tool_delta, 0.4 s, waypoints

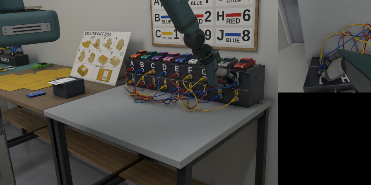R 336 307 1100, 93 34 13, -36 91 20, 0, tips 18 40 123, 16 59 126, 7 45 62. Base. Camera 407, -2 28 96, 100 7 0

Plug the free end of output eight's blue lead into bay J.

R502502498t501523490i506470487m500499500 B500500500
